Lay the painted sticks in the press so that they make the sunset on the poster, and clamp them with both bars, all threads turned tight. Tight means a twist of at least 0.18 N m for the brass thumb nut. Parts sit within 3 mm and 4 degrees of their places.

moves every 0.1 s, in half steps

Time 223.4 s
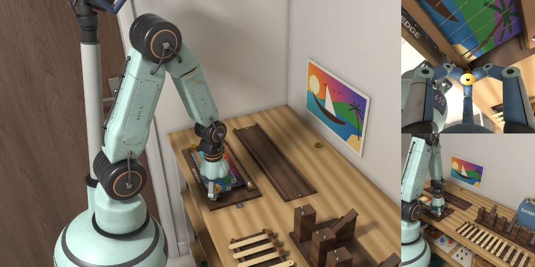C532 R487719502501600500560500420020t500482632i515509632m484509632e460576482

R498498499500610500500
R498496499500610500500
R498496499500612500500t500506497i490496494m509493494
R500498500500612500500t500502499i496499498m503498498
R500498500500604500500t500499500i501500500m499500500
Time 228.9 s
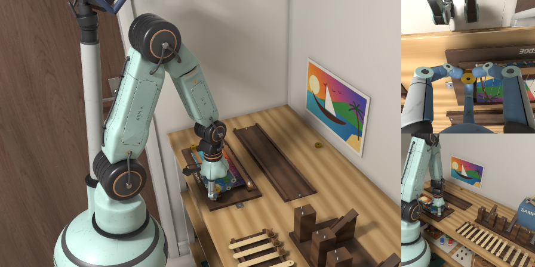C532 R487719502501600500539500592020t500482631i517507632m486511632e460576482

R500498500502610501500m507492495
R500498500500610500500i488501494
R500498500500612500500t500506497i486501493m507489493
R501498498500612500500t500507496i485501492m508488492
R501498498500608500500t500508496i484501492m509486491
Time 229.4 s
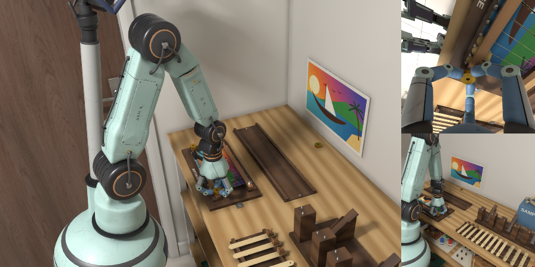C532 R487719502501600500599499513020t500482631i517504631m487513632e459576482

R501498498500580500500i483503492m508485491
R501498498502554501500
R500500500500492500500i482505492m507483491
Rt500508495i482506491
Rm507482490
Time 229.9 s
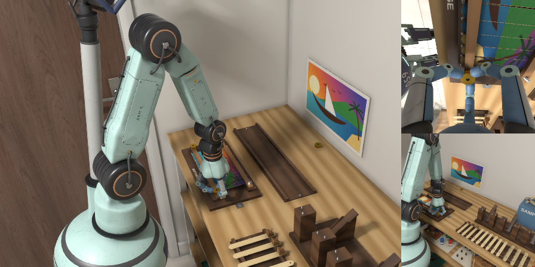C532 R487719502501600500599499485019t500482631i516504631m486513632e460576482

hold
Ri483506492
Rt500506497i488501494m509489493
R500500497500498500500t500502499i496501498m503495498
Rt500499500i501500500m499500500
R500500497500496500500t500497500i502502500m497501500
R498496499500496500500t500495500i503504500m495502500
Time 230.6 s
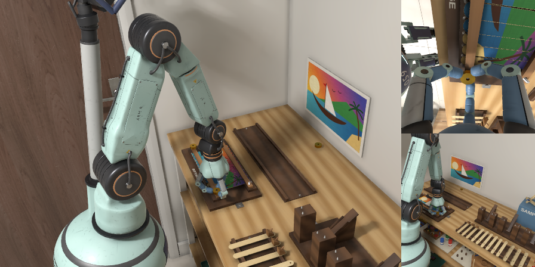C532 R487719502501600500599499488023t500481631i518504632m485514632e459576482

R499482502500494500500t500491501i507508500m491502500
R498466506500488500500t500493501i508509500m493501500
R493466521500460500500t500496501i504507501m495499500
R490476538500428500500i501503501
R488488547499412502500i499501501
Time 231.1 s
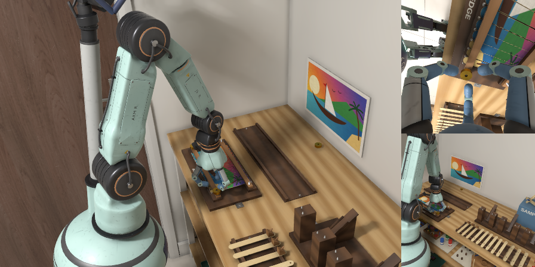C532 R486712507501600500598499519040t500472632i525514632m477514632e453573479

R485498550499408502500
R484500551502404501500i499500500
R487500551502406501500
R485502550500406500500
R485500550500404500500
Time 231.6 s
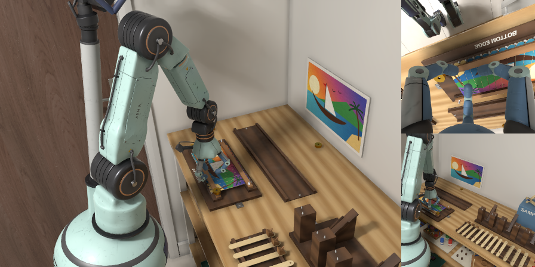C532 R482711519501600500554500584039t500472632i524514633m476514632e454575485

R483500549499406502500
R483500549500406503500
R485500550502406501500
R485500550500406500500
R485500550500404500500
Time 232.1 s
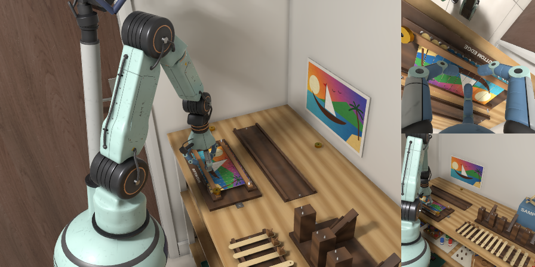C532 R477711534501600500460501591039t500473632i524514633m476514632e455577492

R485500550502406501500
R485502550502406501500
R485500550500406500500
R485500550500404500500
R485500550500404500500
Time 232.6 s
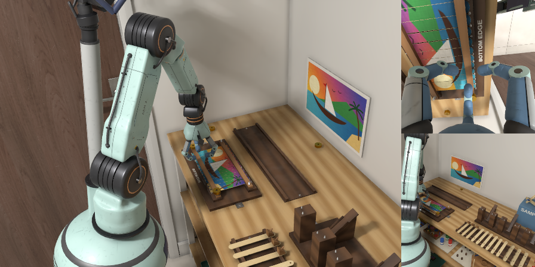C532 R473711548501600500403501525039t500473632i524514633m476514632e455580499

R485500550502406501500
R485500550502406501500
R483500549500404500500
R483500549500406500500
R485502547500408500500
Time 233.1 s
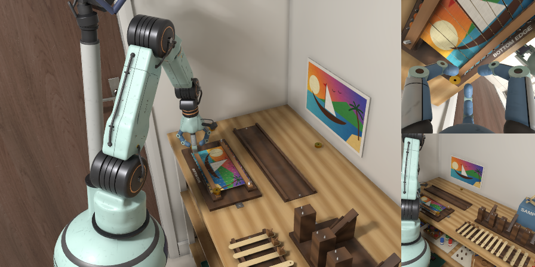C532 R469711561501600500420500440039t500473632i524514633m476514632e454583507

R487502544502414501500
R489508535502434501500
R494514523500456500500
R498510512500478500500
hold
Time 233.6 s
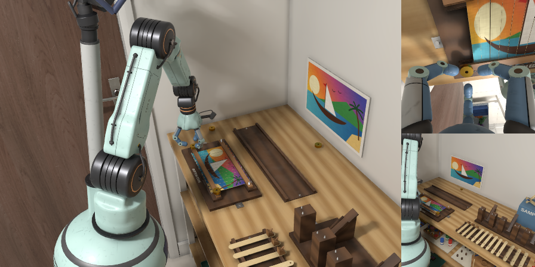C532 R467713570501600500462500408039t500473632i524514633m476514632e454587513

hold
R498500499
hold
R500500500
hold
hold
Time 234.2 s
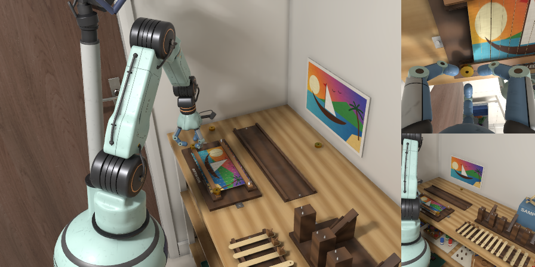C532 R467713570500600500462500408039t500473632i524514633m476514632e454586513

R502512501500502500500
R500522503500504500500t500505500i496498500m504498500
R500522503500504500500
R500518503501504498500i496498500m504498500
R500510500501504498500t500503500i496498500m504497500
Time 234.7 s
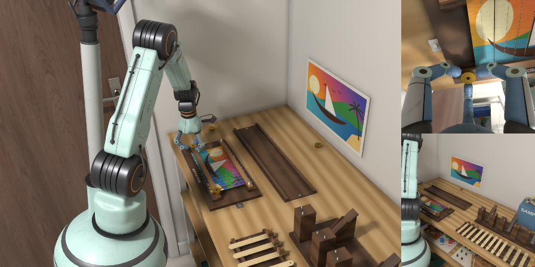C532 R467718570501600500459501409030t500477632i520512633m480512632e455589516

R500504500500504500500t500503500i496498500m504497500
Ri496498500m504497500
Rt500503500i496497500m504498500
Rt500504500i500499500m501500500
Rt500501499i497498498m503498498
R500500500500508500500t500504496i491495494m508495494
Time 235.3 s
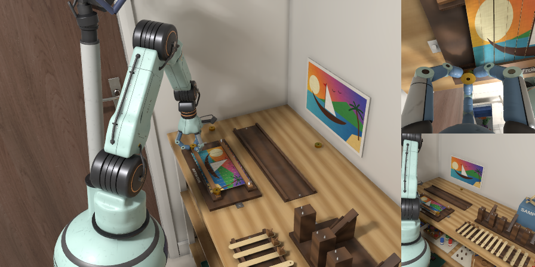C532 R467718570501600500457501410023t500480633i517510633m484509633e455589516

R500500500500550500500t500508494i486492490m513492490
R500500500500594500500t500509494i485492490m514492490
R500498500500614500500
R502498501500616500500i486495491
R502498501500618500500
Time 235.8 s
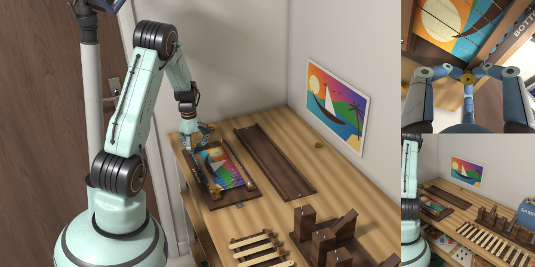C532 R467719570500600500402500479020t500482631i516508632m485509631e455589516

R500498500500618500500m512492491
R500498500500618500500
R500498500500618500500
R500498500500618500500
R500498500500618500500
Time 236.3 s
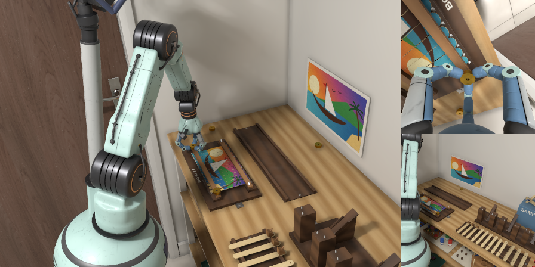C532 R467719570500600500437500578020t500482631i516508632m485509631e455589516

R500498500500618500500
R500498500500618500500
R501498498500618500500
R501498498500618500500
R500498500500618500500
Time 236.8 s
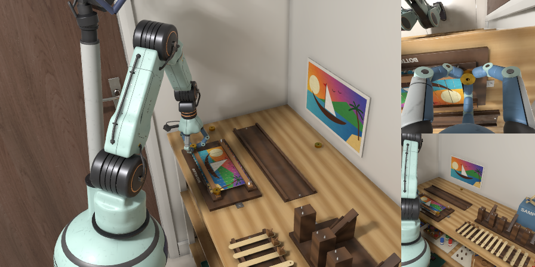C532 R467719570500600500543500590020t500482631i516508632m485509631e455589516

R500498500500618500500i485496491m512491492
R498498499500618500500
R498498499500618500500
R498498499500616500500
R498498499500620500500
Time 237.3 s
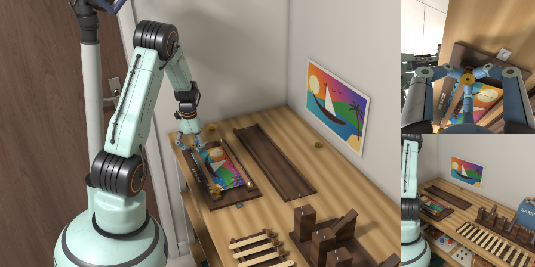C532 R467719570500600500600500502020t500482631i515509632m485509632e455589516

R498498499500620500500
R498498499501616498500m512490491
R498498499501620498500
R498498499500620500500t500506497i489496493m509492493
R499498502500618500500t500502499i496498498m503497498
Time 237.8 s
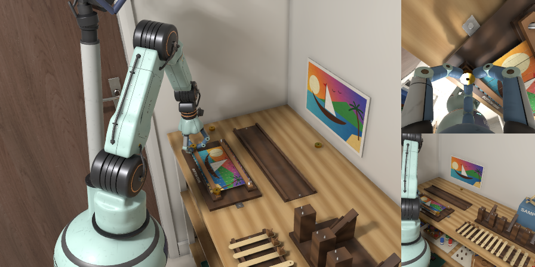C532 R467719570500600500546500411020t500481632i515509632m486510632e455589516

R499498502500610500500t500499500i501500500m499501500
R499500502500570500500t500497499i503502500m496500500
Rt500496500i503504500m494500500
R500500500500504500500m496500500
Rt500498500
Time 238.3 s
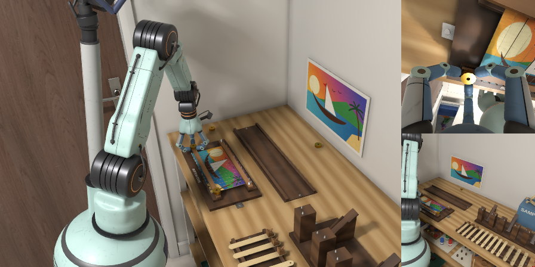C532 R467719570500600500505500400030t500477632i519511632m481512632e455589516

R500500500500492500500t500499500i502501500m498500500
R500500500500454500500m498501500
R500500500500414500500t500499501
R500498500500396500500
R500498500500392500500
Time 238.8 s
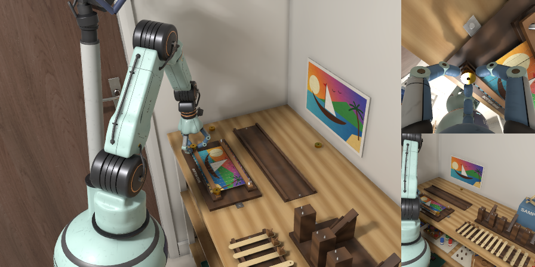C532 R467718570500600500556500417033t500475632i521512632m479513632e455589516

R500500500500394500500
R500500500500394500500
R500500500500392500500
R500500500500394500500
R500500500500392500500
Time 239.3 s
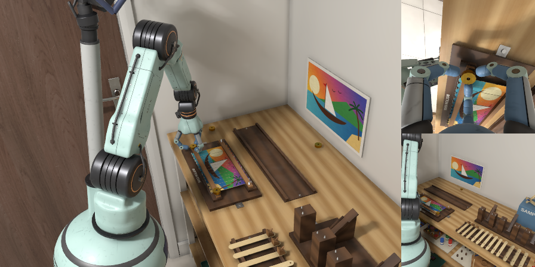C532 R467718570501600500599499514033t500475632i521512632m479513632e455589516

R500500500500392500500
R500500500500394500500
R502500501500392500500
R502500501500392500500
R500500500500394500500
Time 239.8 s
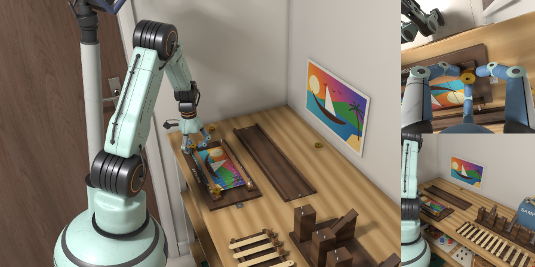C532 R467718570500600501540499592033t500475632i521512632m479513632e455589516

R500500500500394500500
R500500500500390500500
R500500500498392499500
R500500500498394499500t500506500i496498500m504497500
R500500500500394500500
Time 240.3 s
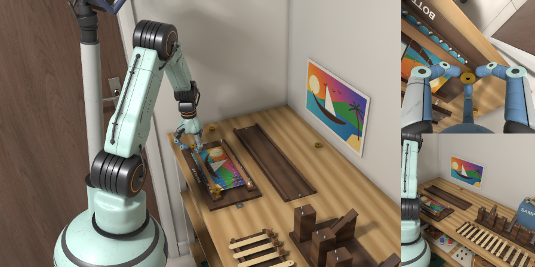C532 R467718570501600500443500582029t500478633i520511632m480512632e455589516

R500500500500400500500
R500500500500436500500t500501500i496498500m504498500
R500500500500478500500t500498500i496498500m504498500
Ri499499500m500501500
Rt500504498i496497497m505498497
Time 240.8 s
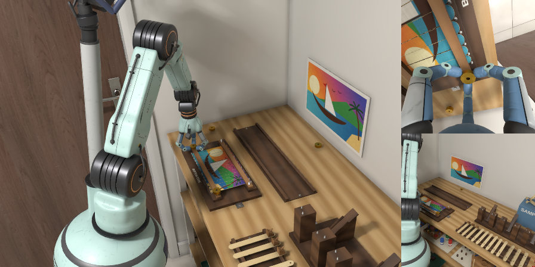C532 R467718570500600501416500555024t500479633i517510633m483510633e455589516

R500500500500508500500t500508496i490494493m510495493
R500500500500546500500t500510495i488493492m512493492
R500500500500586500500t500506496i491495494m509495494
R500498500500604500500
R500498500500608500500t500505497i489499494m507492494
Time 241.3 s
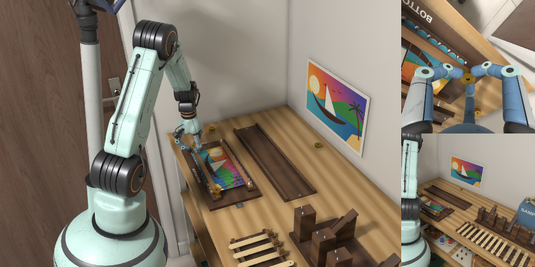C532 R467719570501600500456500590020t500482631i517504631m487513632e455589516

R502498501500608500500t500506497i487501494m507489494
R502498501500606500500t500507496i485503492m507486492
R502498501500580500500t500508495i483502491m507484491
R502498501502552501500i483503491
R501500498502540501500i485500492m505483491
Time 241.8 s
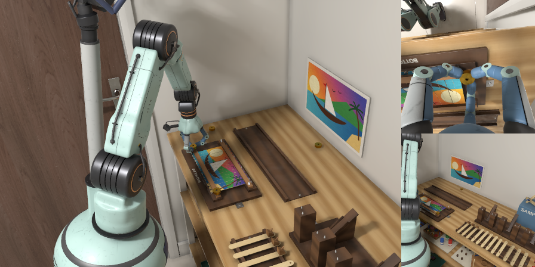C532 R466719571500600501537499593019t500481632i514506630m489514631e455589516

R501500498500494500500i487500493
hold
Ri488501494m505482491
R503498497500500500500
Rt500510494m505481491
R503500497500502500500
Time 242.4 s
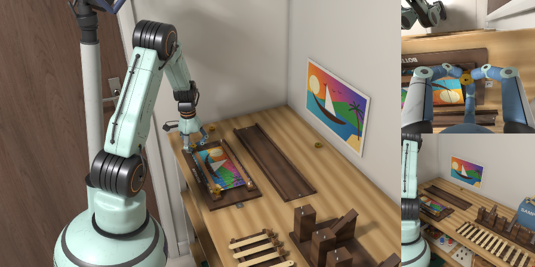C532 R466719571501600500532500595019t500481632i513507630m487513631e455589516

R503500497500510500500
R504500495500520500500i490501495
R504500495502526501500
R504500495502528501500
R501500498500494500500
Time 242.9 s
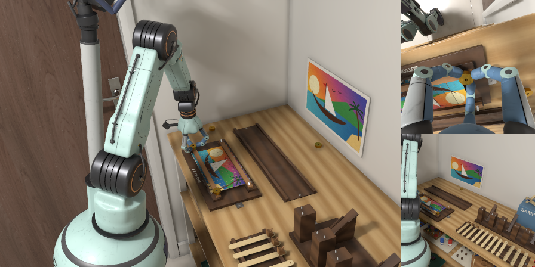C532 R466719571501600501547499588019t500481632i513507630m488513631e455589516

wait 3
Ri491502496
R500500500
hold
hold
R501500498
Rt500509495i494500497m506486492
R501500498500498500500t500503498i498500499m503495498
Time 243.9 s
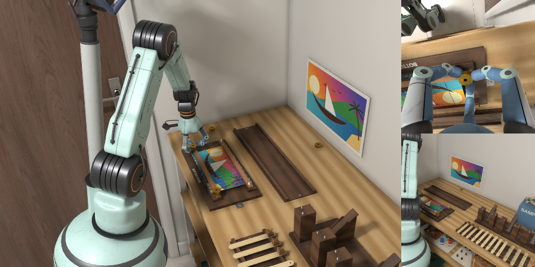C532 R466719571501600501540499592019t500480632i511509630m487512631e454589517

R503500497t500499500i501500500m499500500
R503500497500496500500t500497500i502501500m497501500
R501498498500496500500t500499500i500501500m499499500
R501484498502496501500t500498500i501501500m498500500
R502468504502496501500t500492501i509506500m492502500
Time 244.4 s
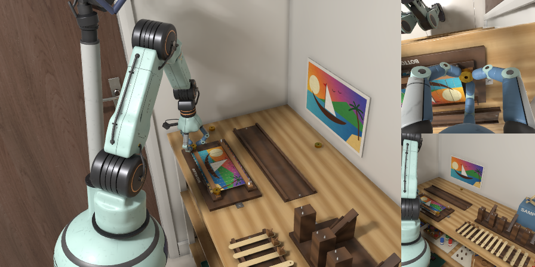C532 R467716571501600501537499593024t500477632i513510631m485514632e454588516

R512462526503480500500t500491500i512506500m490502500
R524466553503460500500t500495500i510504501m492501500
R533480573503444500500m496500501
R538494583503436500500t500502500i502500501
R540500587504434498500i501500501
